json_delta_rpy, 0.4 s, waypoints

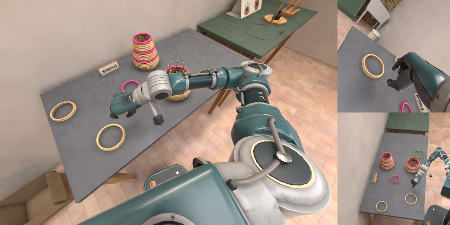R 392 66 126, 24 31 -92, 5 94 33, 17, tips 15 24 124, 15 69 125, 7 44 74, -10 40 66, -21 39 59. Base. Camera 115 -28 534, 47 -19 -86, -38 -93 0

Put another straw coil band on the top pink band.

{"arm": {"position": {"x": -14.8, "y": 36.6, "z": -71.6}, "rotation": {"roll": 0.3, "pitch": 0.1, "yaw": -1.0}, "thumb": {"thumb_x": 0.1, "thumb_y": -0.2, "thumb_z": 0.0}, "index": {"index_x": -0.1, "index_y": -0.4, "index_z": 0.0}, "middle": {"middle_x": -0.1, "middle_y": -0.4, "middle_z": 0.6}, "ring": {"ring_x": 0.0, "ring_y": 0.1, "ring_z": 0.0}, "little": {"little_x": 0.2, "little_y": -0.1, "little_z": 0.1}}}
